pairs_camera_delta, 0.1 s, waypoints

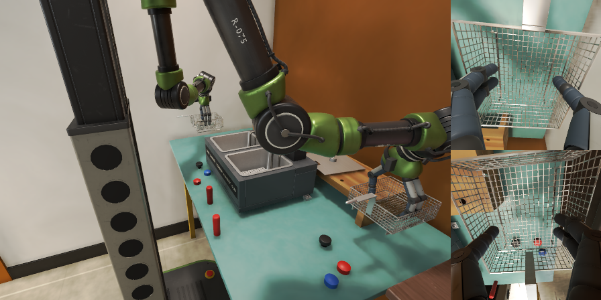R 433 134 630, 3 90 43, 34 39 -86, 84, tips 0 -51 146, 12 51 147, -12 50 147. L -114 -168 1327, 2 90 43, -34 -40 85, 85, tips 0 51 146, 12 -51 147, -12 -51 148. Base. Camera 1321, -3 -90 -43

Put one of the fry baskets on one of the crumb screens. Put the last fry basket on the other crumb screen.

R: position x=-33 y=-19 z=+1 rotation rx=+0.0 ry=+0.1 rz=-0.2 grip=+42 thumb thumb_x=+0 thumb_y=-32 thumb_z=-9 index index_x=+0 index_y=+24 index_z=-7 middle middle_x=+0 middle_y=+24 middle_z=-7 | L: position x=+21 y=-1 z=-46 rotation rx=-0.2 ry=-0.4 rz=-0.4 grip=+41 thumb thumb_x=+0 thumb_y=+31 thumb_z=-10 index index_x=+0 index_y=-26 index_z=-8 middle middle_x=+0 middle_y=-26 middle_z=-8 | base forward=+0 left=+0 turn_left=+0.0
